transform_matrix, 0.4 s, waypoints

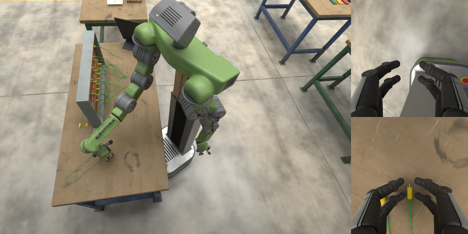R 518 -39 862, -21 -2 -98, -6 100 0, 21, tips 18 -18 147, 18 18 146, -18 20 146, -18 -18 147. L -146 275 571, -27 11 -96, 96 1 -27, 40, tips 18 28 147, 18 -28 147, -18 -28 147, -18 28 147. Base. Camera 487 494 2112, -35 -35 -87, -79 60 8
right matrix: -0.976 -0.060 -0.210 0.518 -0.058 0.998 -0.015 -0.039 0.211 -0.003 -0.978 0.862; gripper: 0.021; thumb: 0.018 -0.018 0.147; index: 0.018 0.018 0.146; middle: -0.018 0.020 0.146; ring: -0.018 -0.018 0.147
left matrix: 0.026 0.962 -0.273 -0.146 0.994 0.005 0.113 0.275 0.110 -0.274 -0.955 0.571; gripper: 0.040; thumb: 0.018 0.028 0.147; index: 0.018 -0.028 0.147; middle: -0.018 -0.028 0.147; ring: -0.018 0.028 0.147
base: 0.000 0.000 0.000

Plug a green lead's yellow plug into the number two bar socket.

right matrix: -0.977 -0.060 -0.206 0.517 -0.058 0.998 -0.014 -0.038 0.207 -0.002 -0.978 0.858; gripper: 0.022; thumb: 0.018 -0.019 0.147; index: 0.018 0.019 0.146; middle: -0.018 0.019 0.146; ring: -0.018 -0.019 0.147
left matrix: 0.026 0.962 -0.272 -0.146 0.994 0.006 0.113 0.275 0.110 -0.273 -0.956 0.571; index: 0.018 -0.028 0.146; middle: -0.018 -0.028 0.146; ring: -0.018 0.028 0.146
